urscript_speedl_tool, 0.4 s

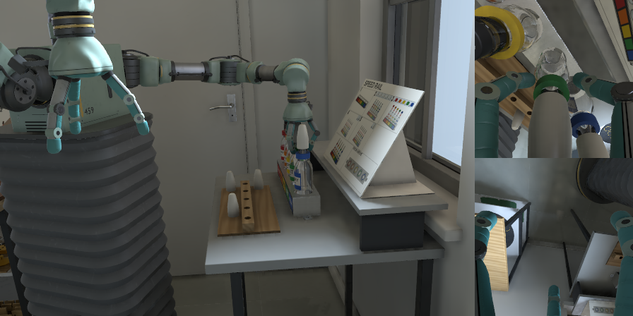R -246 116 640, 0 100 0, 34 0 94, 142, tips 0 -82 147, 71 41 147, -71 41 147. L 178 327 1270, 0 100 0, 100 0 -9, 53, tips 0 35 146, 30 -17 146, -30 -17 147. Base. Camera 516, -2 27 96, 100 7 0

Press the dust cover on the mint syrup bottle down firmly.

speedl(in_tool([0.002, -0.004, 0.001, 0.00, 0.00, 0.00]), a=5) # right
rq_move(0) # right
set_thumb([0.000, 0.000, 0.000]) # right
set_index([0.000, 0.000, 0.000]) # right
set_middle([0.000, 0.000, 0.000]) # right
speedl(in_tool([-0.001, -0.002, 0.008, 0.00, -0.01, 0.00]), a=5) # left
rq_move(159) # left
set_thumb([0.000, 0.000, 0.000]) # left
set_index([0.000, 0.000, 0.000]) # left
set_middle([0.000, 0.000, 0.000]) # left
set_base([0.000, 0.000, 0.000])
